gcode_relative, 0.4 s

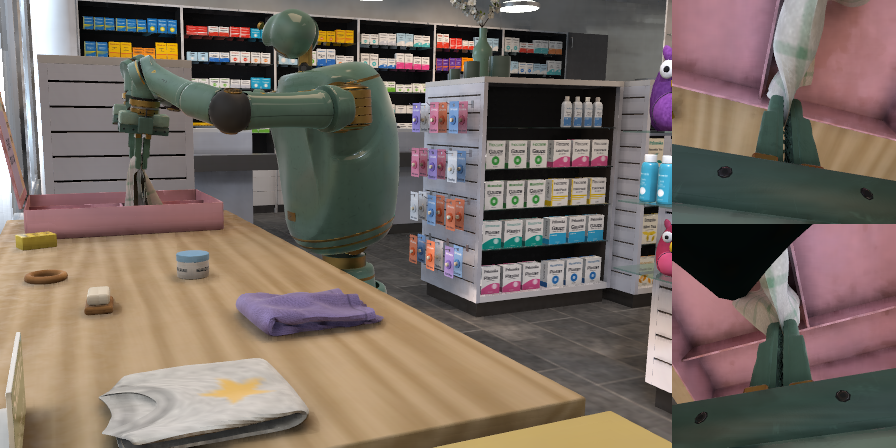R 553 -91 181, 9 11 -99, 100 -5 8, 2. L 557 41 164, 8 -11 -99, -100 2 -9, 4. Base. Camera 801 1690 267, -41 -90 -15, -91 42 1

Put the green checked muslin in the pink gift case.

T1 G91 G1 X38.3 Y-2.7 Z-21.9 A1.3 B-2.0 C0.1 S0.0
T2 G91 G1 X37.5 Y-1.9 Z-21.7 A1.3 B-2.1 C0.1 S0.0
